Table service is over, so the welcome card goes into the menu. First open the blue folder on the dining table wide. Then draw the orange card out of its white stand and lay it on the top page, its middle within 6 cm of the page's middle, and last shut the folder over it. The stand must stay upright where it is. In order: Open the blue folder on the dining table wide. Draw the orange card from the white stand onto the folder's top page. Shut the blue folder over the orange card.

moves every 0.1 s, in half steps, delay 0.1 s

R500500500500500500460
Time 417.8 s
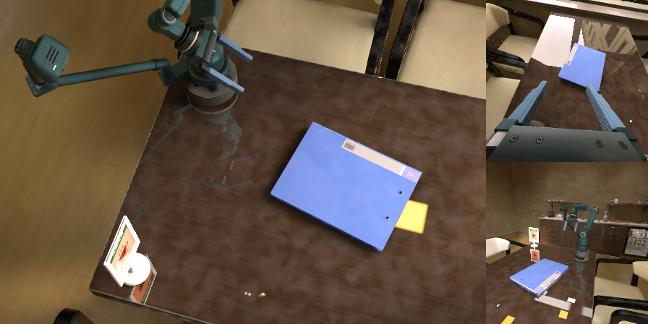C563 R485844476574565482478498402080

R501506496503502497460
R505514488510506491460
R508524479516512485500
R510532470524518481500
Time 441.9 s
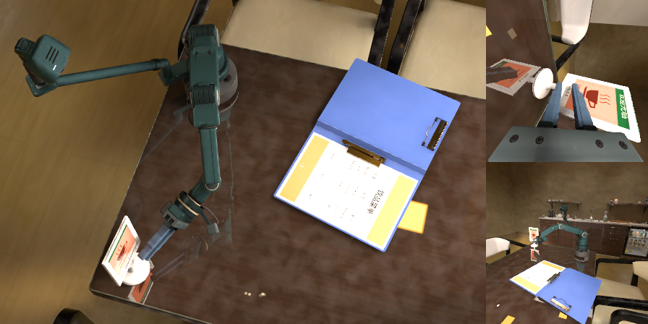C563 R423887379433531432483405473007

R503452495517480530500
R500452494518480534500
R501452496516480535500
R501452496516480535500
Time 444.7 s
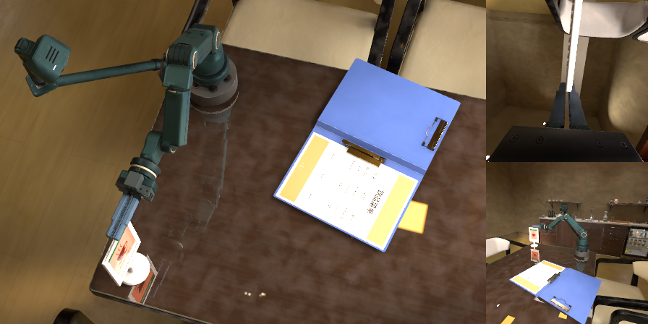C563 R413849377465504406594500465006

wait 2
R500502500
R500506500
R500512500
R500514500
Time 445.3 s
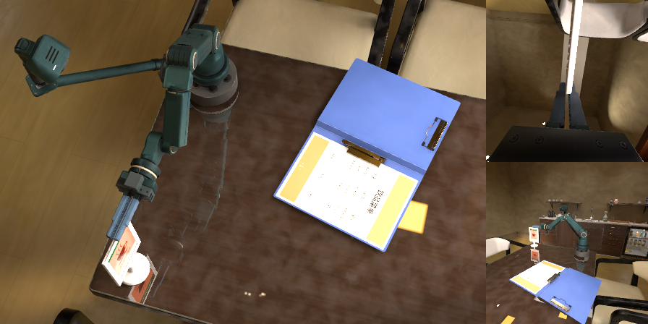C563 R413850377465504406594500465006

R500514500
R500514500
R500510500
R500500500500500500500
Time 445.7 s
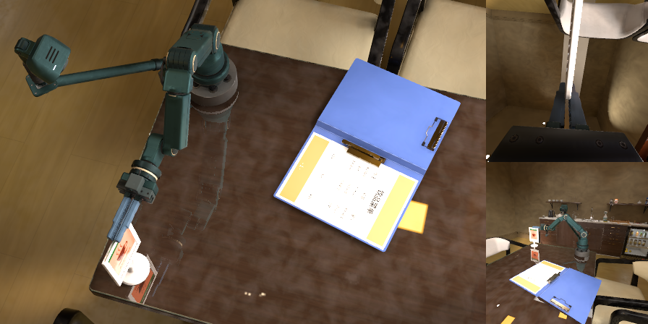C563 R413851377465503406594500465006

hold
hold
hold
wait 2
R500500500500500500497
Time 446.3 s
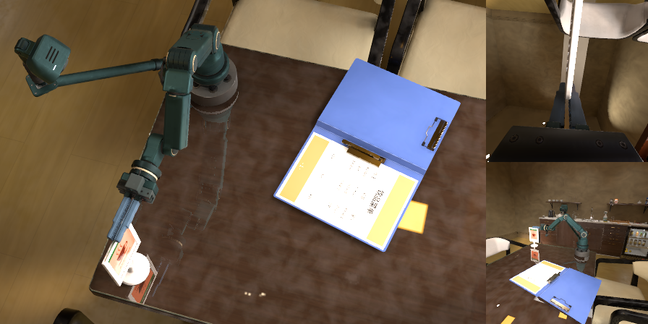C563 R413851377465504406594500465006

hold
hold
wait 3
R500494500
R500488500
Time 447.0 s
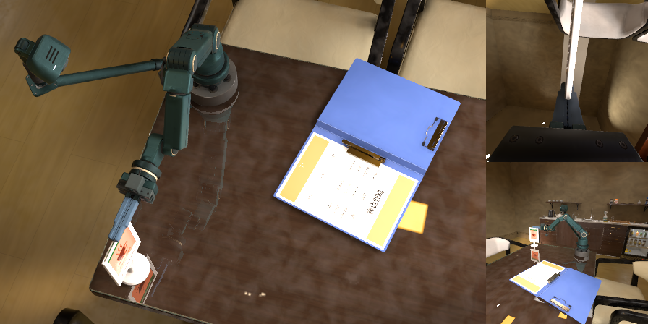C563 R413851377465504406594500465000

R500476500
R500470500
R500476500
hold
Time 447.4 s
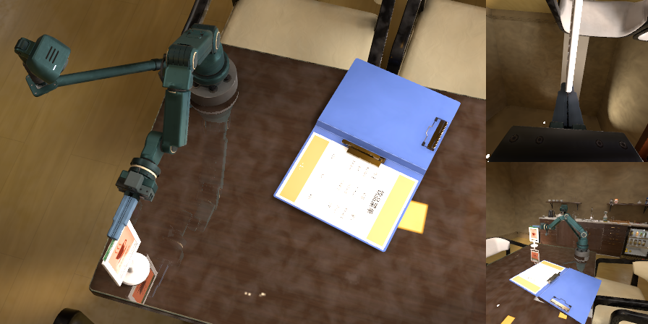C563 R413848377465504406594500465000

hold
hold
R500482500
R500460500
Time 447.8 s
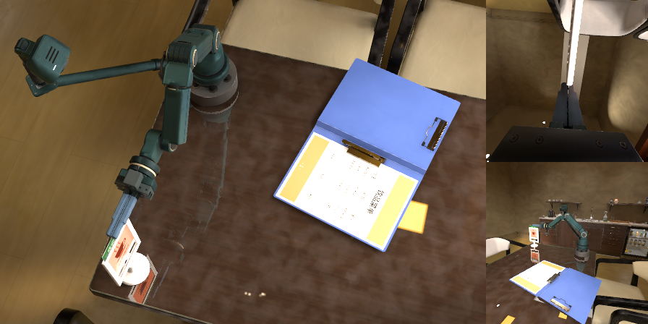C563 R413846377465504406594500465000

R500434500
R498418501
R498410501
R501406504498500501500
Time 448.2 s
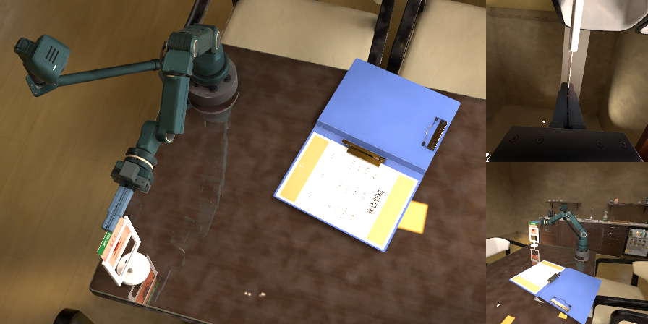C563 R413834377465504407594500465000

R504404507492500502500
R508406512488500503500
R508420512488500503500
R505440511492500502500
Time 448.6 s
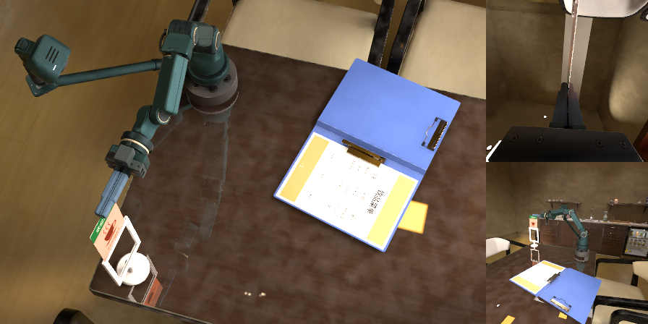C563 R413818379465499407593500465000

R504464505494500502500
hold
hold
hold
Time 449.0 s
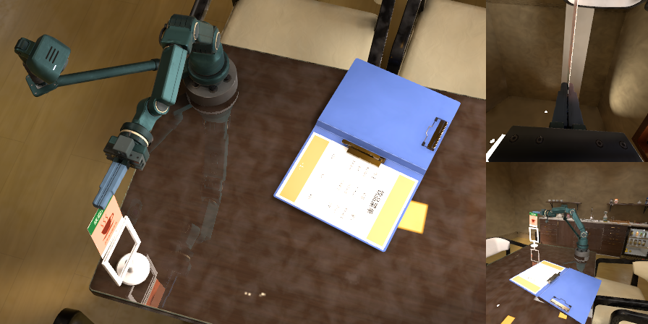C563 R414811380465496407593500465000

hold
R514500498
R531500499500498500500
R552504502504492499500
R566514506509486495500
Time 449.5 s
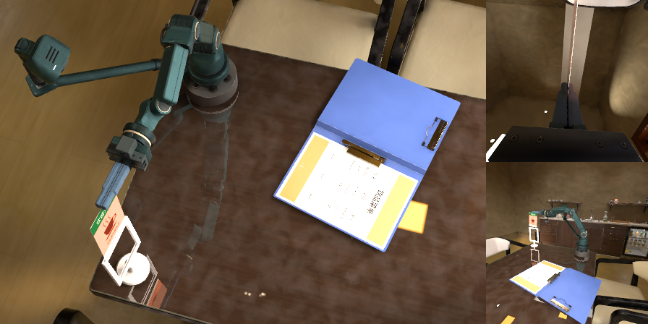C563 R415811379465496407594499465000

R582526512516478491500
R590536518519472488500
R583536520519472488500
R570530518516476491500
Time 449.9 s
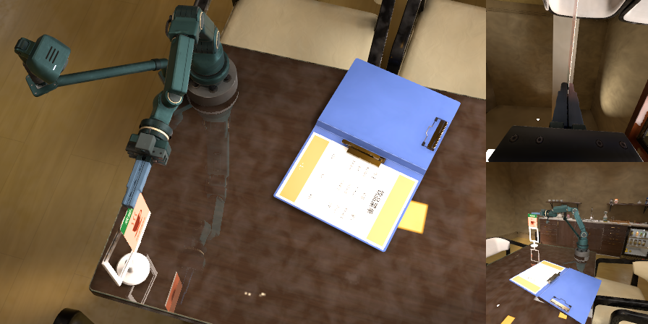C563 R430815381476505403597497476000

R558526515512480492500
R561528516512480492500
R574536520516474489500
R593542525517466487500
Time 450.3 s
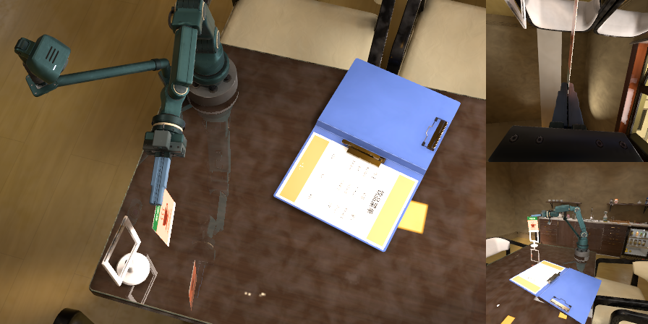C563 R442821385490514402599494489000

R604546528517462487500
R606546530516462485500
R607548532515460485500
R607550534514460484500
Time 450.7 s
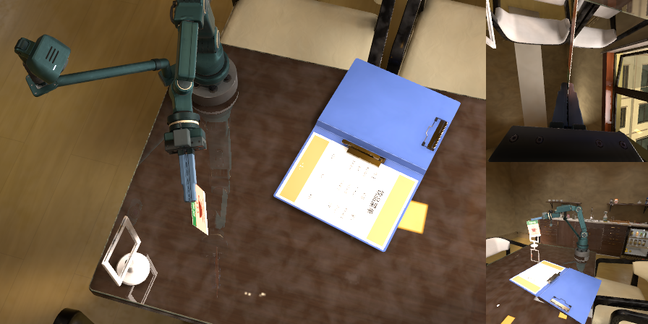C563 R460829390513525404598486510000

R609548533512460484500
R610548535512460482500
R610550537512460482500
R610550537511462480500
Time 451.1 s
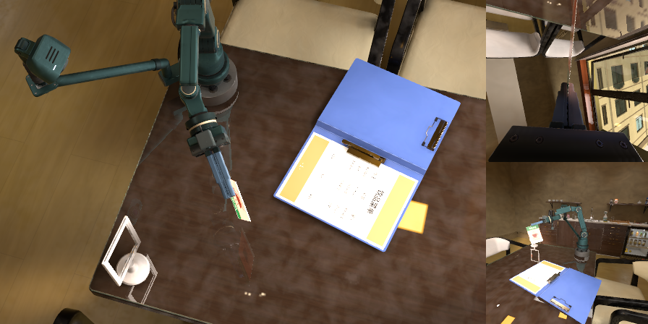C563 R480838396539530413591474532000

R611552539511462480500
R613552540510462478500
R612552543510464476500
R612550543507466475500
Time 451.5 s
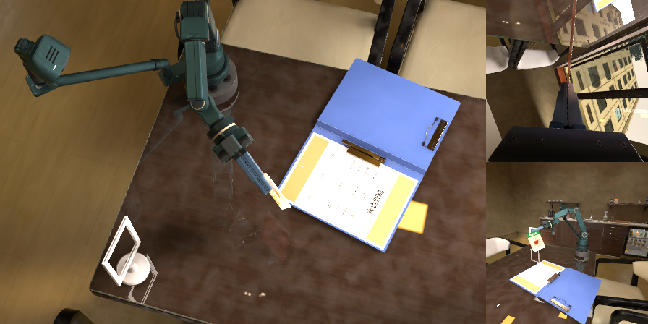C563 R500847403561529427577461549000

R613550545507468475500
R613550545505470476500
R611550547504474476500
R609552548504476476500
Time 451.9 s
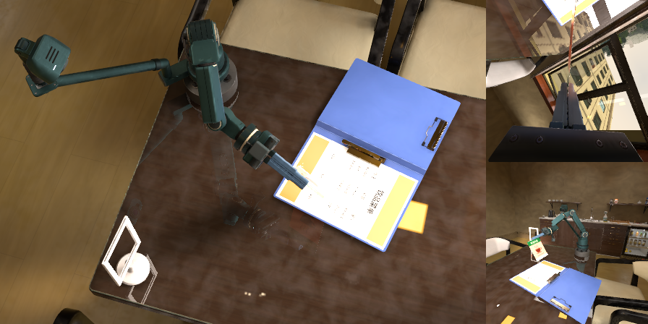C563 R521856411579521442559447561000

R607552548502480479500
R593552540504484478500
R556558519515490479500
R518566497526496480500
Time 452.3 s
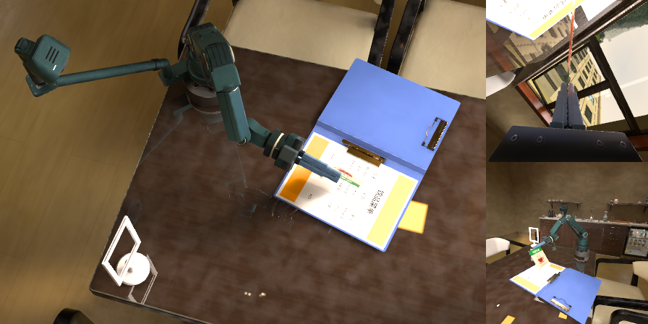C563 R540865419588509453542439567000

R496568485534500482500
R488566481537502483500
R488562481537502483500
R488558481535502484500
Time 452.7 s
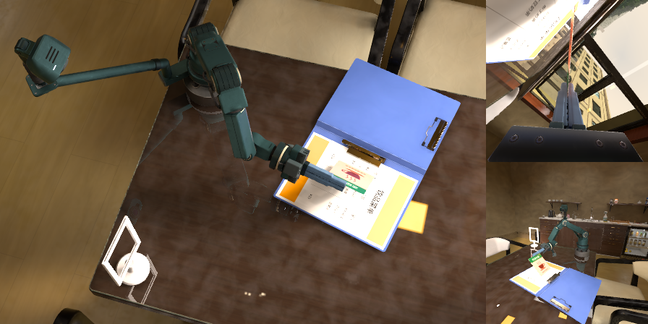C563 R542877417589507455533423554000

R488554481535502484500
R488550481535502484500
R489542484532502487500
R490534488524502489500
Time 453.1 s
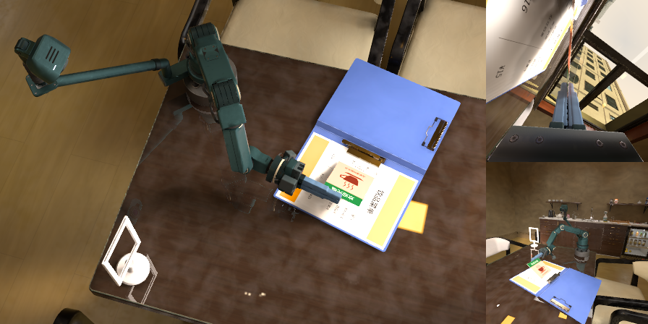C563 R540887414590507456525410535000

R494524493517502493500
R496516495511502495500
hold
hold
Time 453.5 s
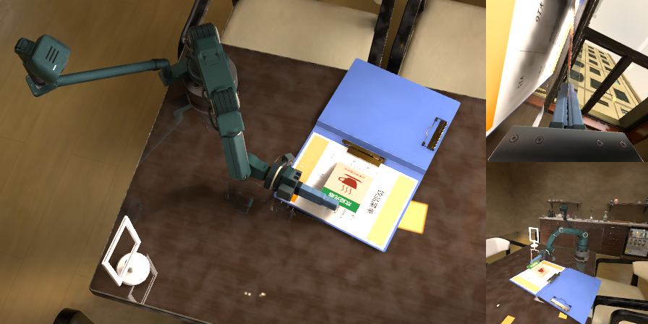C563 R538892412589508456520405524000

hold
R501500504500500500540
R502500506500500500540
R504500505500500500540
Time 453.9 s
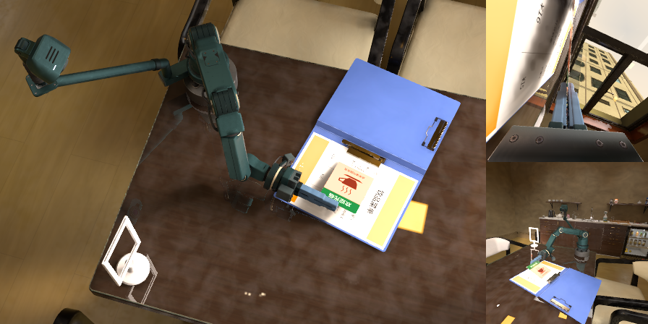C563 R538892412589508456519404522002

R502500501500500500528
hold
hold
hold
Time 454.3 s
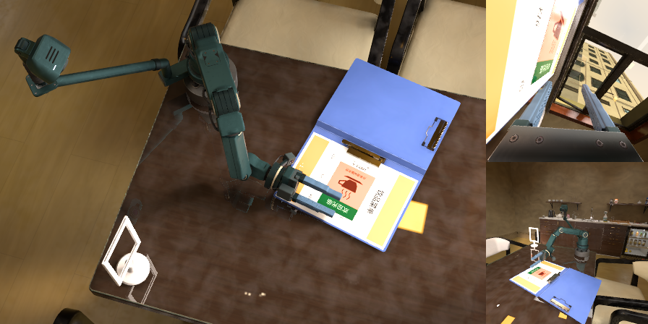C563 R539892413589508456519404522061

hold
R498476499500500500466
R498456501502498501500
R505456532509494504500
R515474568518488505500
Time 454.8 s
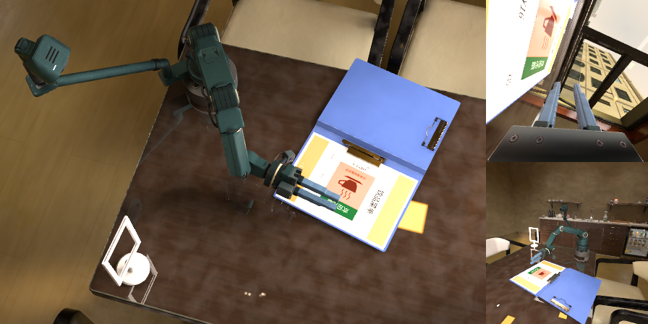C563 R538888413590508456520404522027

R523492602525484507500
R527500615527482509500
R526504621529484508500
R525506624527484509500
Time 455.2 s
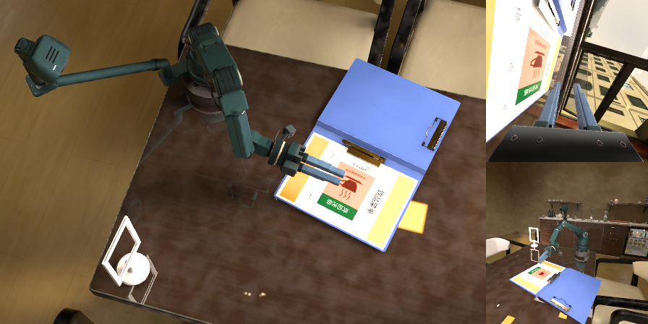C563 R542886431592519466523403509027

R523506624528484511500
R523506624526484511500
R523504624526484511500
R521504625524482512500
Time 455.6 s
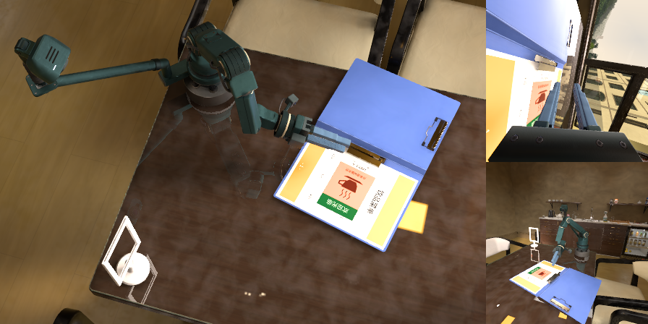C563 R546887453593530479529405495027

R519504624522482512500
R517504624522482510500
R517506624520484511500
R515506625520482511500
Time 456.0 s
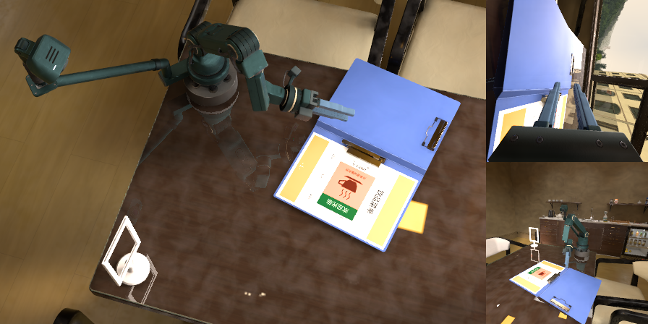C563 R550887476592539493537408485027

R515506625518482512500
R512506623516482512500
R511510624515482510500
R511512624515482510500
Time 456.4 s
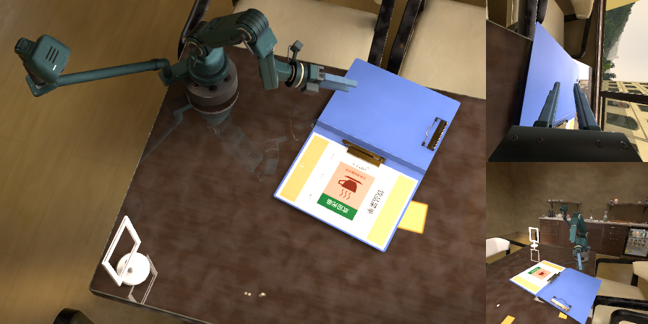C563 R552889498589546507546414479027

R512518623513484509500
R513524617511484509500
R510536593509488508500
R507544562
